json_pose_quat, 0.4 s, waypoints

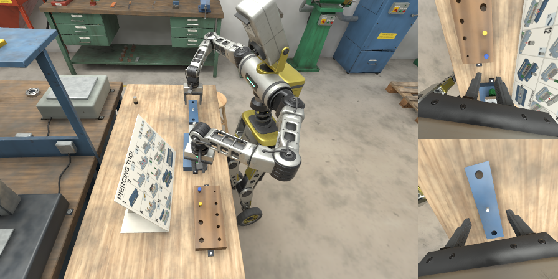R 303 -292 79, 0 0 -100, 97 -26 0, 79. L 434 254 168, 0 -1 -100, 85 -52 1, 30. Base. Camera 607 769 921, -26 -64 -73, -95 32 5
{"right": {"position": [0.303, -0.292, 0.079], "rotation": [0.000, 0.792, 0.610, -0.001], "gripper": 0.079}, "left": {"position": [0.434, 0.254, 0.168], "rotation": [0.005, 0.872, 0.490, -0.001], "gripper": 0.030}, "base": [0.000, 0.000, 0.000]}

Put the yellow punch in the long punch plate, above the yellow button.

{"right": {"rotation": [0.001, 0.793, 0.609, 0.002], "gripper": 0.080}, "left": {"position": [0.452, 0.340, 0.137], "rotation": [0.001, 0.873, 0.488, 0.002]}, "base": [0.000, 0.000, -0.001]}
